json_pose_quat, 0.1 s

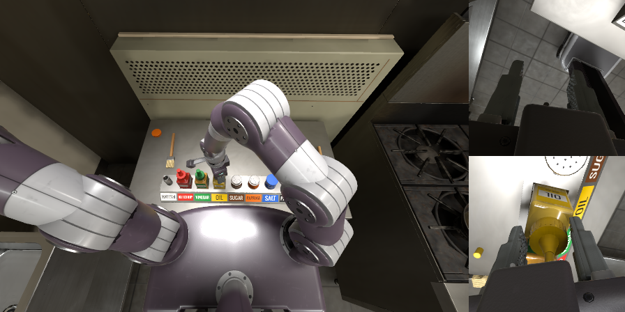R 311 67 999, 0 0 -100, -92 -38 0, 48. L 169 456 1073, 0 -1 -100, 26 -97 1, 49. Base. Head 0 60. Camera 7 3 1684, 50 0 -87, 0 -100 0
{"right": {"position": [0.311, 0.067, 0.999], "rotation": [0.001, 0.832, -0.555, -0.001], "gripper": 0.048}, "left": {"position": [0.169, 0.456, 1.073], "rotation": [0.004, 0.991, 0.131, -0.003], "gripper": 0.049}, "base": [0.000, 0.000, 0.000], "head": [0.001, 1.050]}

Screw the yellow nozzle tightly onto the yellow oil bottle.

{"right": {"position": [0.311, 0.067, 0.998], "rotation": [-0.002, 0.932, -0.361, -0.004]}}
